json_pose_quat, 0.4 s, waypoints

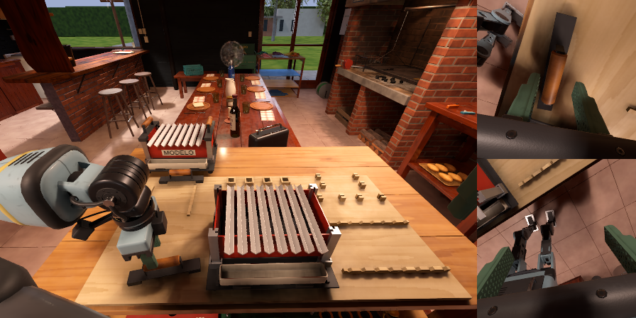R 350 -253 334, 0 0 -100, 0 -100 0, 110. L 286 279 102, 1 0 -100, 88 48 1, 40. Base. Head 17 34. Camera 105 26 525, 79 24 -57, 29 -96 0
{"right": {"position": [0.350, -0.253, 0.334], "rotation": [0.000, -1.000, 0.000, -0.002], "gripper": 0.110}, "left": {"position": [0.286, 0.279, 0.102], "rotation": [0.003, 0.511, 0.860, 0.002], "gripper": 0.040}, "base": [0.000, 0.000, 0.000], "head": [0.294, 0.600]}

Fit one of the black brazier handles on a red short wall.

{"left": {"position": [0.288, 0.270, 0.052], "rotation": [0.006, 0.511, 0.859, -0.001]}}
